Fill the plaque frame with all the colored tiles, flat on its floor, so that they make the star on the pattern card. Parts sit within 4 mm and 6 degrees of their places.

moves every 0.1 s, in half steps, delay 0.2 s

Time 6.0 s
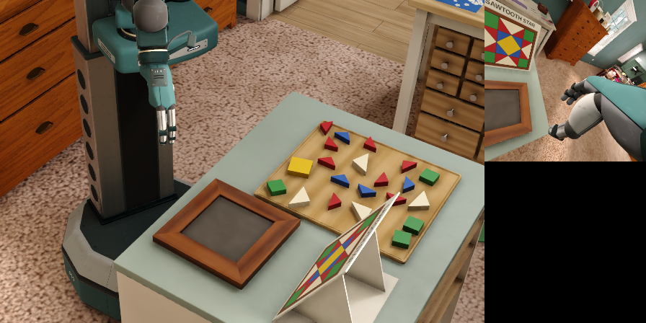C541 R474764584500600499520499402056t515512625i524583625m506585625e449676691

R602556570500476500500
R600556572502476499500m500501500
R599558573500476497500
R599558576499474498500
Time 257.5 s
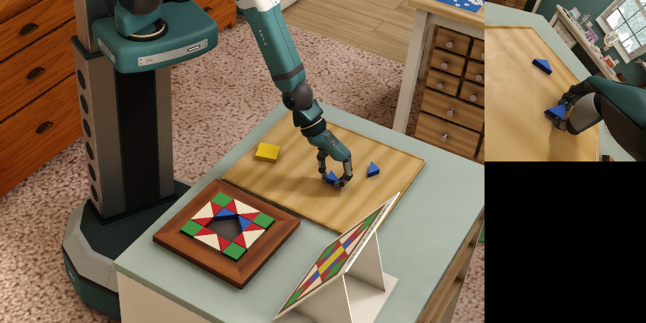C541 R569832626498600492585498448024t515529623i524568625m506567624e500711674

R500496500i499496499
R500484500t501505499i500495499
R499466498
R492444494i500496500
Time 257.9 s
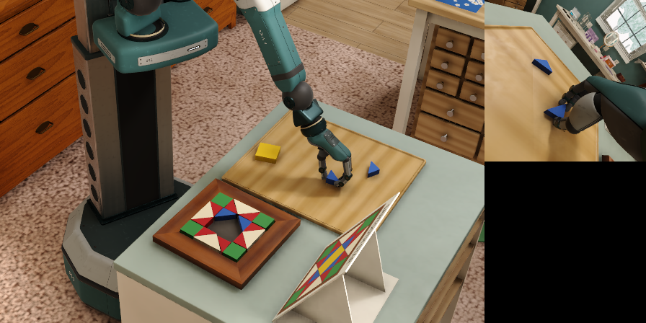C541 R569830626498600492585498448023t515528624i524567625m506566625e500710675

R477434486498502501500t501504499i499497500
R446450462494504502500i499498500
R416478444491506505500t500502499m501500500
R398496432490508506500t500501500m500501500
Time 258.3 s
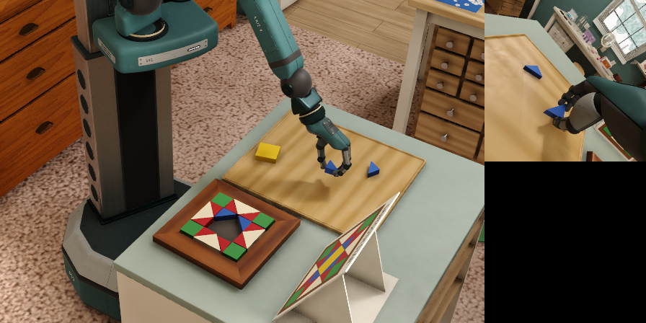C541 R564820622497599490584497447023t516528624i524568626m506566625e494702676

R394498428490508506500i499498499
R391500428488508508500
R391500425488508508500
R390502426488510508500t501503499
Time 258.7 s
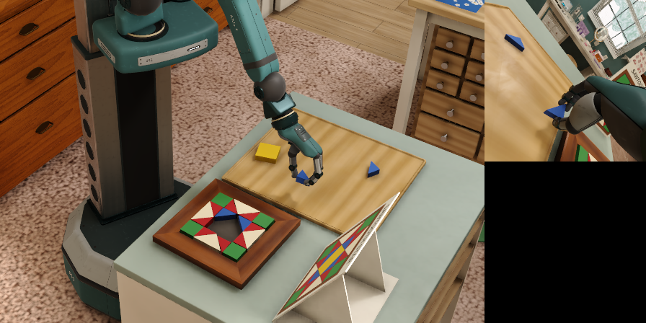C541 R543819608493598483582496442024t515528624i524568625m506566625e485699671

R390500426488510508500i499496499
R390500426489510509500t501504499m500499500
R391502428491510511500t500505499i499495499
R397508431491508511500
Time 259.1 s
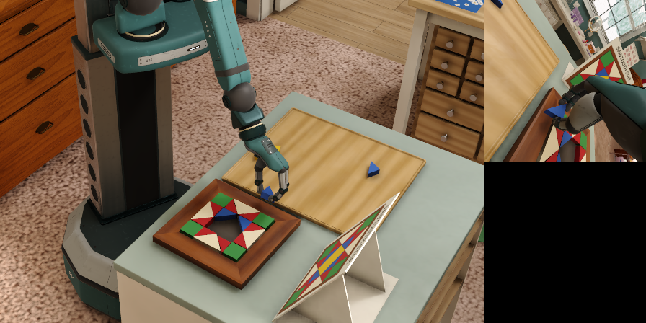C541 R521819593486596476578496437024t516528624i524568625m506566625e476698665

R408514437492508509500
R431516454495506507500t501505499
R455514470497504505500
R477508486
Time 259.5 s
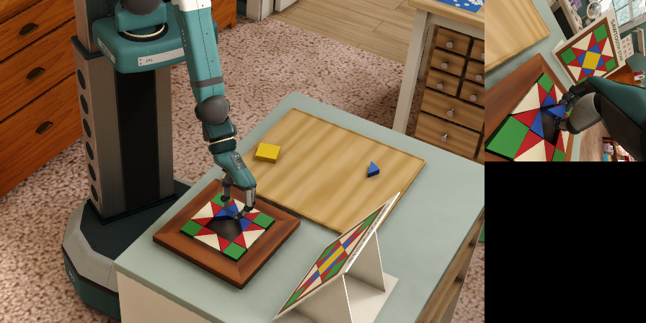C541 R504822581479594473574497433023t515528624i524567625m506566625e469701659

hold
Rt501504499
hold
R499502498
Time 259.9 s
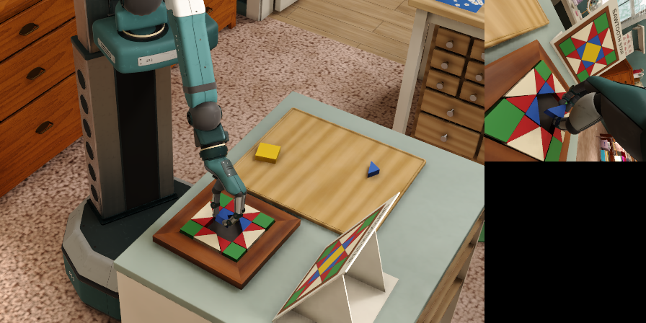C541 R501823579477593472574498433023t515528624i524567625m506566625e469702658

R499512498497498503500
R499522498497496503500
R500528500
R500528500t500503500i500497500
R500522500t500501500i500499500
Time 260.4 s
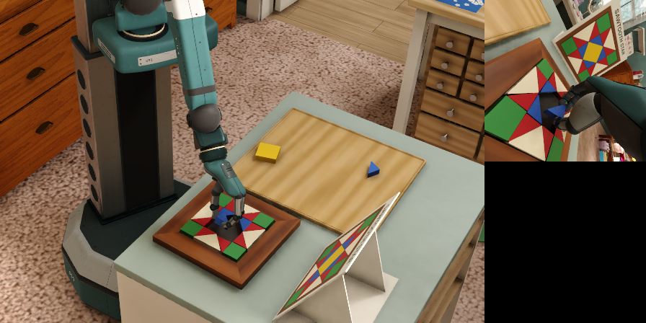C541 R500826578477593471575498434023t516528624i524567625m506565625e469704656

R500518500t500499500i500501500m500501500
Rt500497500i500503500m500503500
R501504502t500496500i500505500m500505500
hold
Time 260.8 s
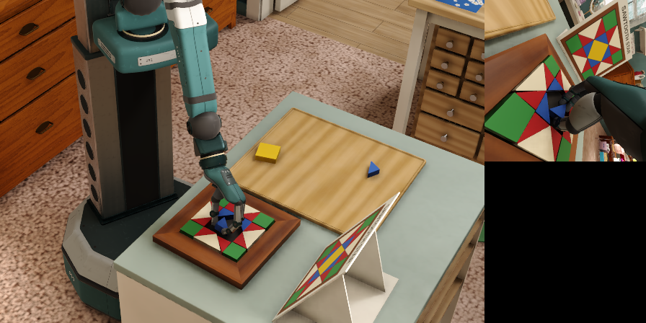C541 R500830578477593471575498434025t515527624i524568625m506566625e470706654

hold
hold
R499498498i499501500
R499482498
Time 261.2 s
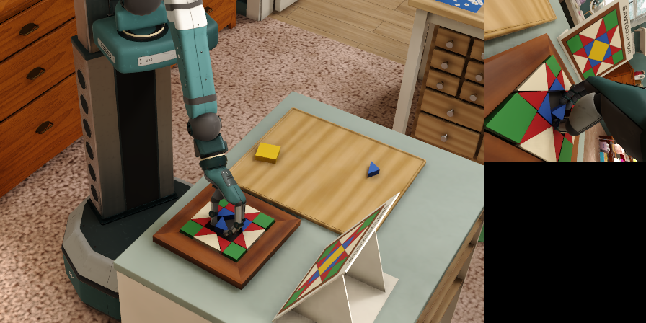C541 R501830579477593470575498434032t515524624i524572625m506571625e470706654

R502466499500502497500t501494500i500505500m500505500
R512464489502516485500t500485500i500513500m500514500
R521474479506532468500i501511500
R527486471508542458500i500508500
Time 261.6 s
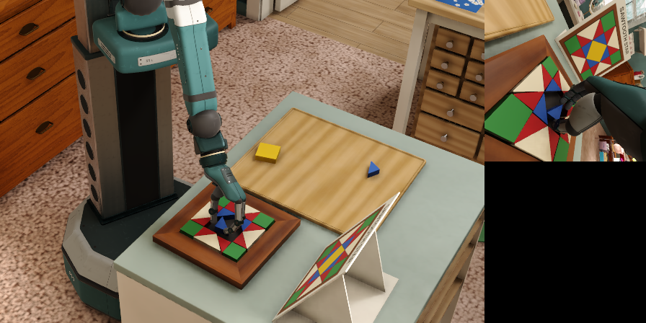C541 R501826578478593471574497433038t515521624i523575625m506573625e469704656

R527496471509544455500
R524500476508538461500t500498500m501501500
R518500481506528471500
R511500488503516482500
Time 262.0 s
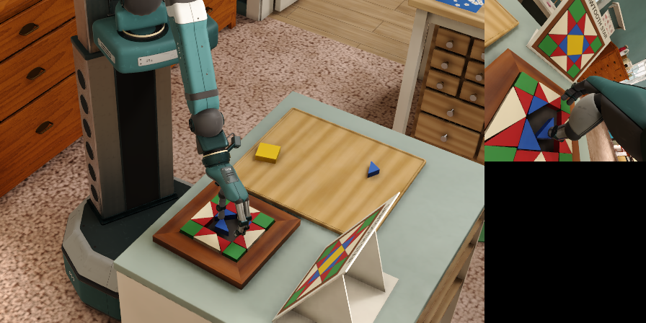C541 R507824573499598481549484414061t515509624i524585626m506585625e470706655

R505500496
hold
hold
R497510500
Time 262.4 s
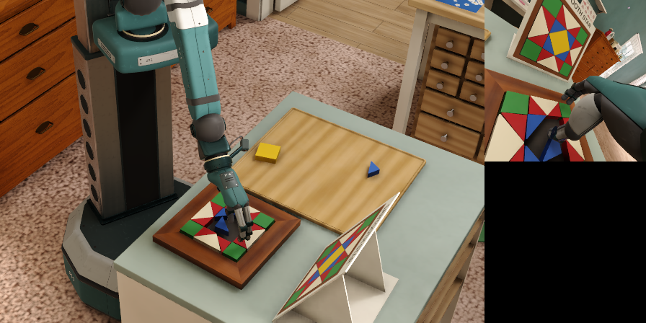C541 R509823571508598482538481410062t515508624i524585626m507585625e470707654

R499518498
R499522498
R499520498
R489514499500502500500
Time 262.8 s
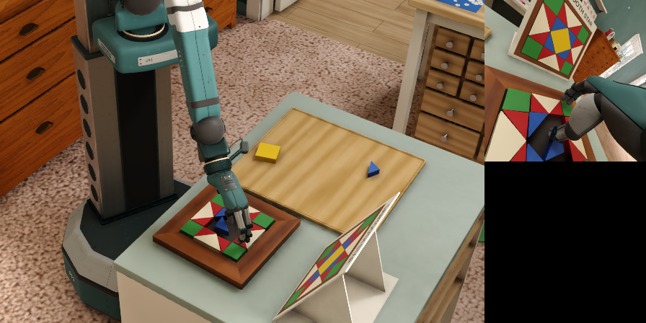C541 R509826571508598482538481410062t515508624i524585626m507585625e471709653

R480506496500504500500
R478500496
R480498496500504500500
R487498498500502500500
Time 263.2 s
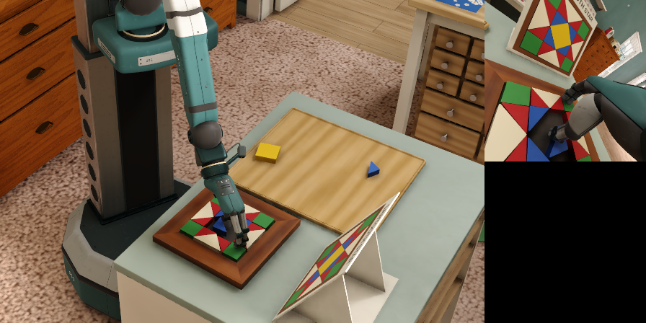C541 R506828570507598482536481409062t515508624i524585626m507585625e470710652

hold
hold
hold
R503500495
R505502493
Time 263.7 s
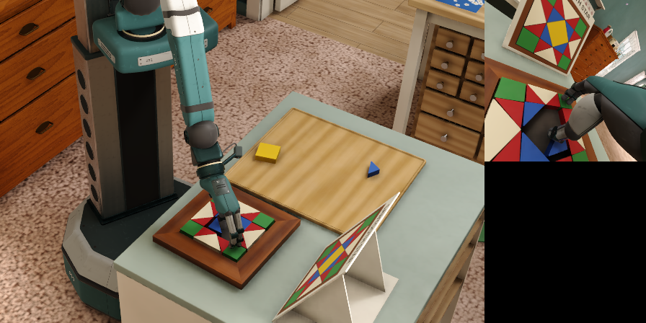C541 R505828570507598482536481409062t515508624i524585626m507585625e469710651

R497502497
R487500503500502500500
R483498507
R485498508500502500500
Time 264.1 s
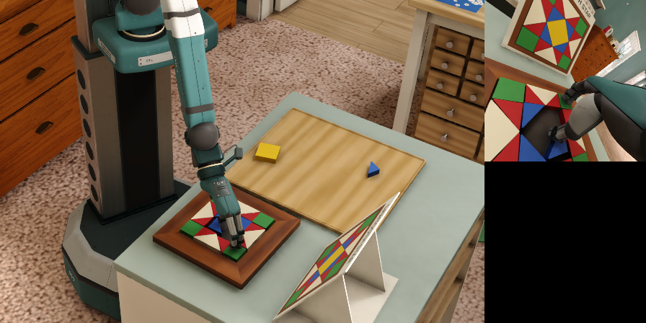C541 R504828570507598482535481408062t515508624i524585626m507585625e469710651

R491500505
hold
hold
hold
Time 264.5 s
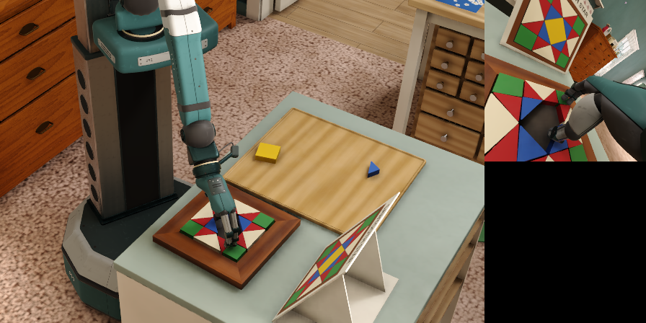C541 R502828571507598482534481408062t515508624i524585626m507585625e468709652

hold
R503486500
R508470503t500506500i500494500m500494500
R526456517501494502500t500513500i500488500m500488500
R547456533501486504500m500488500
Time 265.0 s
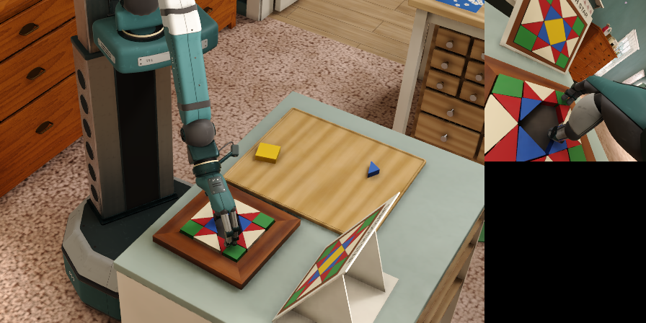C541 R503825571507598482534481408060t515509624i524584626m507584625e468707653

R577470552501478507500t500511500i500489500m500489500
R598488566501472507500t500503500i500494500m500495500
R610500574501468510500t500502500i500496500m500497500
R611500575501468510500t500499500
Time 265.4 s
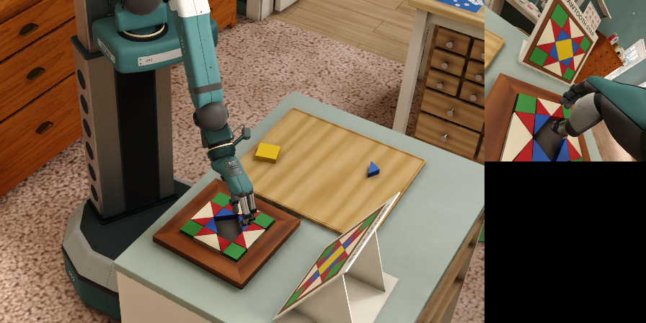C541 R516819581505599484548483414033t515522624i524571626m507570625e473702660

R613500577501468510500t500504499i500497499m500498499
R613498577501468510500t500503500i500499500m500499500
R614500578499468508500t500504500i500498500m500499500
R614500578499468508500t501505499i500498500m500498500
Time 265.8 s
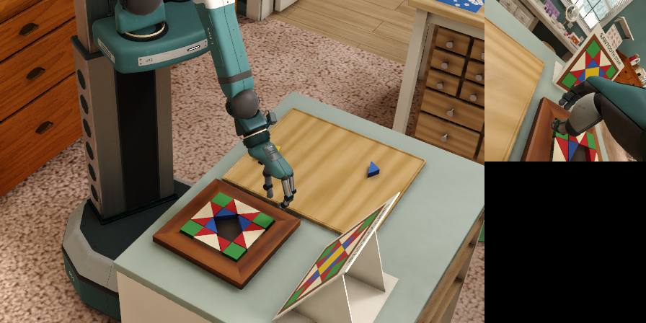C541 R541819598501599485570488429029t515524624i524568625m507569625e482701666

R611500578499468508500t500500501i500501500m500501500
R612500580499468508500t500499500m500501500
R612500580498468507500
R612500580498468507500
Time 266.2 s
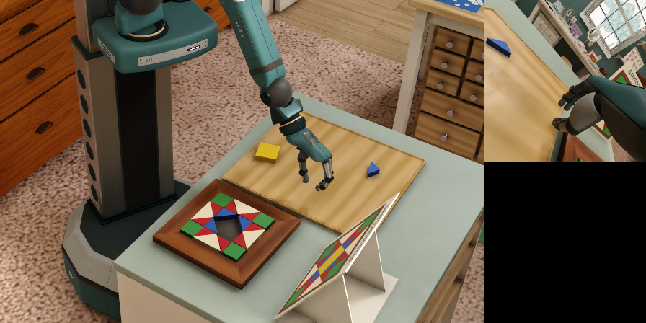C541 R560819611499599484583492445028t515526625i524568625m507569625e492703672

R611500578498470507500
R608502578498470507500
R602512573500474506500
R589522565500480503500
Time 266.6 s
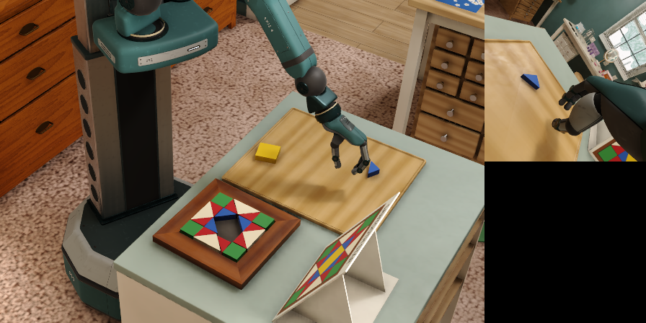C541 R582820626497598482593497464029t515525624i524569625m507569625e502708679

R565528547
R541524531502496499500
R519514515502498499500
hold
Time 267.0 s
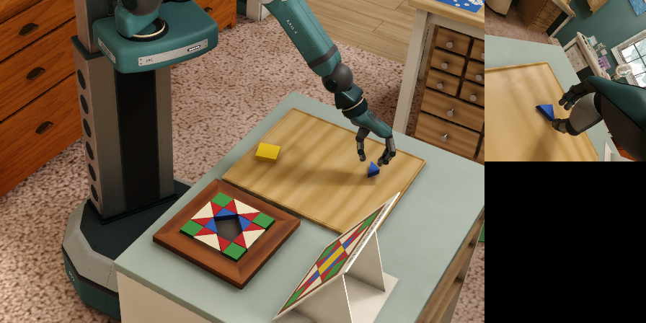C541 R597825637497598482596498474029t515525624i524569625m507569625e509716682

hold
hold
R500514500
R500528500
R500536500
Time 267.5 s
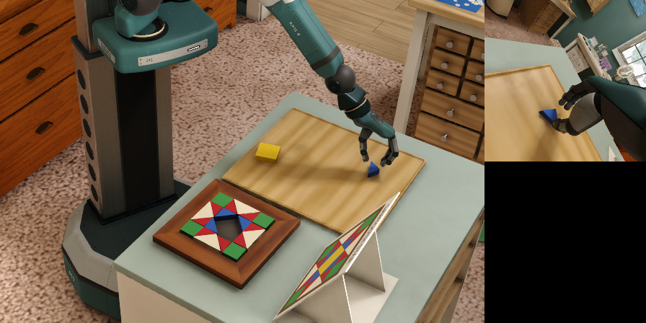C541 R597826637497598482597498474029t515525624i524569625m507569625e510717682

R500532500t500505500i500495500m500496500
R500520500
Ri500495500m500496500
Rt500501500i500499500
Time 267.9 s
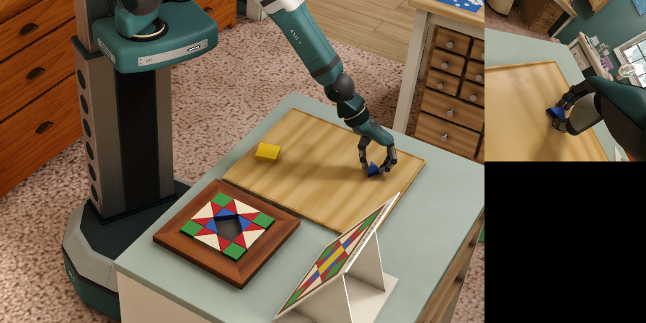C541 R597832637497598482597498474023t515528624i524566625m507566625e512721681

Rt500503499i500498499
Rt500505498i500497499m500498499
Rt500505499
Rm500497499
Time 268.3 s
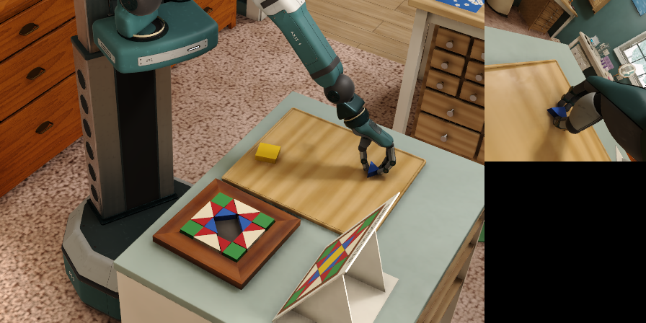C541 R597832637497598482597498474018t515531623i524563625m507565625e512721681

hold
Rt501504499
Rt501505499i499497500
hold
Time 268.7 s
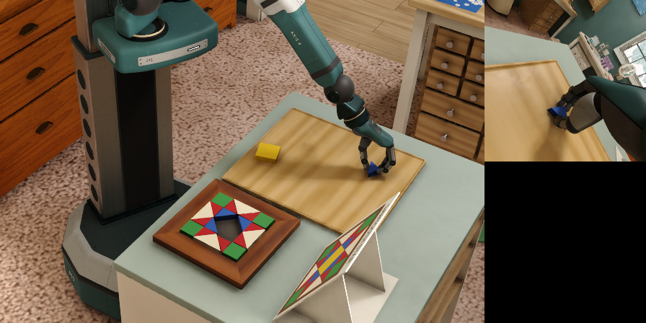C541 R597832637497598482597498474018t515531624i524563625m507564625e512721681

hold
R500484500
R499466498500502500500
R489444494502504499500
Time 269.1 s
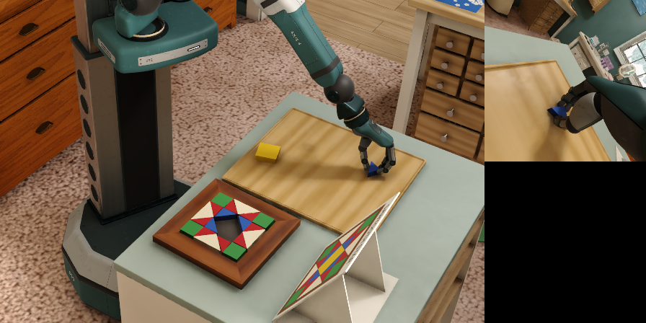C541 R597831637497598482597498474018t515531624i524563626m507564625e511721681

R474434483502508499500
R443450462506518498500
R413476443509528495500
R395494429510534494500
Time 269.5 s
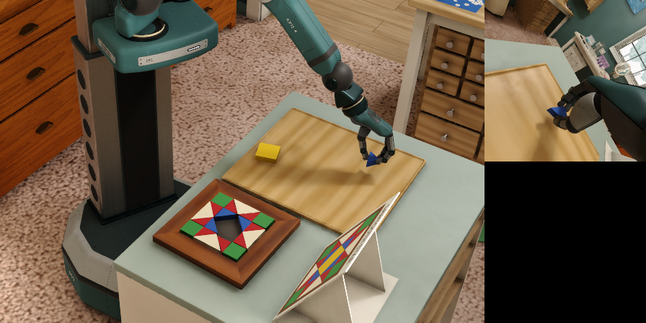C541 R589820632498599485594497465018t515531624i524563626m507564625e506712681

R390498426510536494500
R389500425509536495500
R386500425509538495500
R387500423510538494500
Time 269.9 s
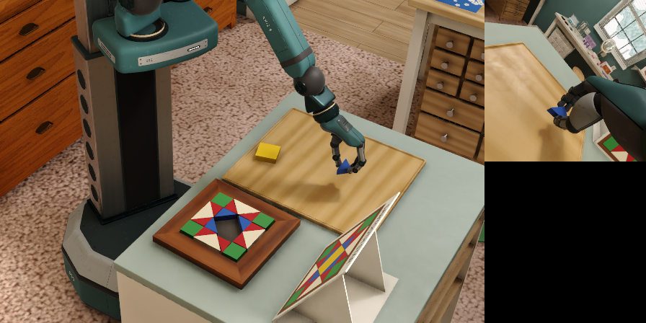C541 R567819618500600492582496442018t515531624i524563626m507564625e496705675

R386500425510538494500
R386500425508538493500
R386500425506538492500
R386500425506540492500
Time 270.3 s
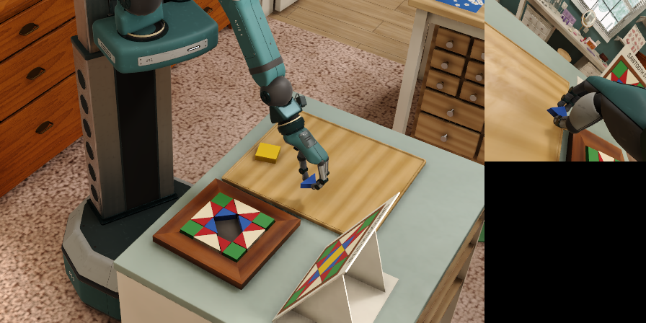C541 R548819605503600498565496424018t515531624i524563626m507564625e486702669

R386500425508540491500
R384500426506540492500
R384502426506538492500
R391508431503534495500
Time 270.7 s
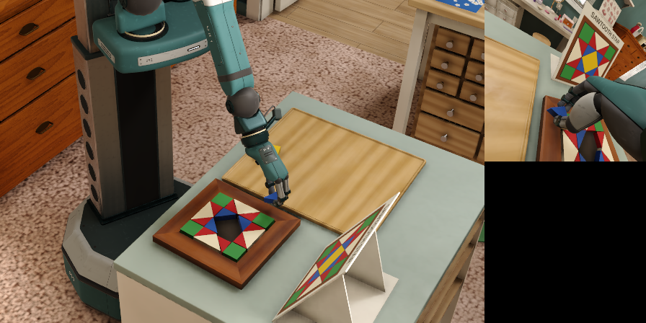C541 R523819589511599502538497407018t515531624i524563626m507564625e476701663

R403514438502526496500
R428516454500516500500
R454516471498508501500
R477510486
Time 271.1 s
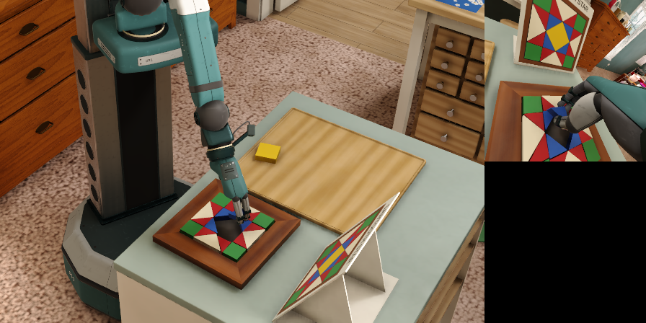C541 R507822578513599501522498402018t515531624i524563626m507564625e469703657

R489504494
hold
hold
R500508500500498503500
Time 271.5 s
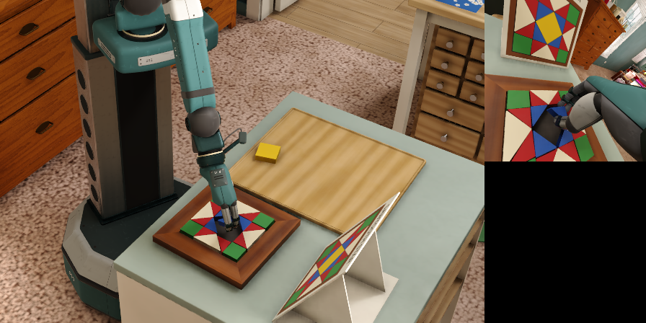C541 R505823576513599500521498402018t515531624i524563626m507564625e468704656

R500516500
R501526502
R500530503t500503499m500498500
R498526501t500501500i500499500m500499500
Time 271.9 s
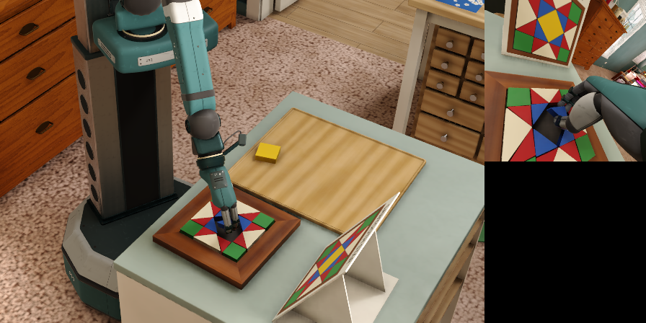C541 R504826576512599501522498403018t515531624i524563626m507564625e468706654

R500518500t500499500i500501500m500501500
R500510500500500500500t500497500i500503500m500503500
Ri500503500
hold
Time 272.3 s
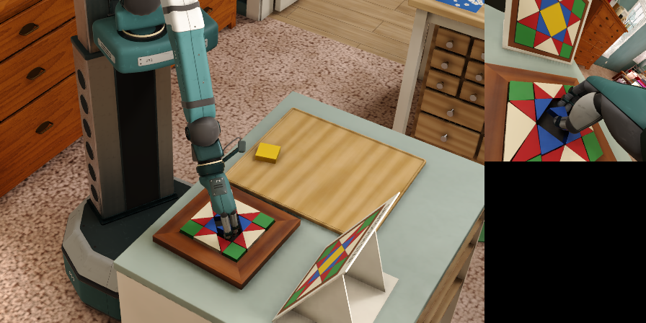C541 R504830577512599501522498403021t515529624i524564626m507565625e469708652

Rm500502500
Rm500502500
R500498500m500503500
R500486500
R502472499498498501500t500495500i500507500m500508500
R506466492487490503500t500482500i500519499m500518500
